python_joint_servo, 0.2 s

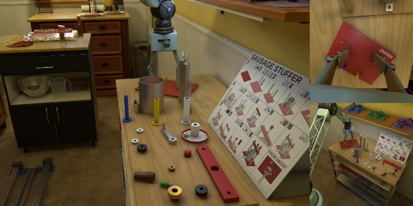R joints -20 53 79 -1 45 -58, 911 319 910, 4 0 -100, -98 18 -4, 104. Torso joints 147. Base. Camera 656 -946 1378, 14 90 -41, 99 -16 -1
arm.servo_j([-0.353, 0.923, 1.386, -0.025, 0.792, -1.018])
arm.gripper.move(0.104)
torso.move(0.147)
base.move(0.000, 0.000, 0.000)

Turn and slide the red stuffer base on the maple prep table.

arm.servo_j([-0.352, 0.929, 1.383, -0.019, 0.794, -0.949])
